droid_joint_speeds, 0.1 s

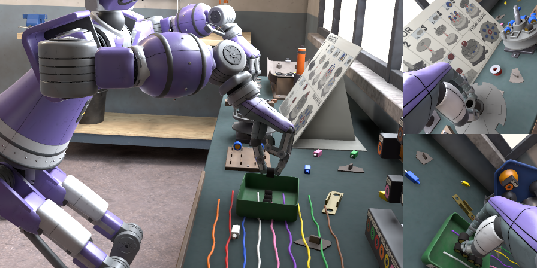R joints 144 79 -109 116 60 -69 47, 522 -378 66, -2 -18 -98, 99 -13 0, 4, tips 15 33 125, 16 60 126, 7 44 66, -10 41 59. L joints 103 85 -55 118 93 -66 3, 474 308 113, 0 0 -100, -87 50 0, 16, tips 15 -30 124, 24 -60 125, 7 -60 125, -10 -43 55. Torso joints 300. Base. Camera 448 -1292 400, -7 96 -29, 100 7 2

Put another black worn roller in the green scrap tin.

[-0.21, 0.00, -0.07, 0.00, -0.21, 0.18, 0.15, 1.00, 0.000, 0.000, 0.000, 0.000, 0.000, 0.000, 0.000, 0.000, 0.000, 0.000, 0.000, 0.000, 0.00, 0.00, 0.00, 0.00, 0.00, 0.00, 0.00, 0.99, 0.000, 0.000, 0.000, 0.000, 0.000, 0.000, 0.000, 0.000, 0.000, 0.000, 0.000, 0.000, 0.000, 0.000, 0.000, 0.00]
